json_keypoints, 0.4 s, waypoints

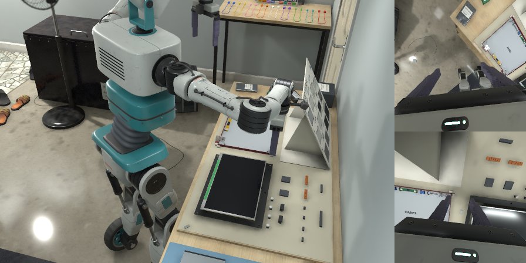R 353 -437 82, 0 0 -100, -82 -57 0, 60. L 475 119 313, 0 0 -100, 0 -100 0, 128. Base. Camera -660 -1162 1003, 53 62 -58, 77 -64 1
{"right": {"points": [352.2, -436.8, 202.4, 385.6, -413.7, 82.5, 319.8, -459.3, 82.2]}, "left": {"points": [474.9, 119.0, 432.6, 474.9, 44.8, 312.7, 474.7, 192.8, 312.4]}, "base": [0.0, 0.0, 0.000]}

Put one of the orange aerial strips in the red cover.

{"right": {"points": [291.5, -510.1, 202.4, 324.1, -487.3, 82.3, 258.2, -532.8, 82.5]}, "left": {"points": [474.8, 119.0, 432.6, 474.8, 45.0, 312.6, 474.7, 193.0, 312.5]}, "base": [0.0, -0.1, 0.000]}
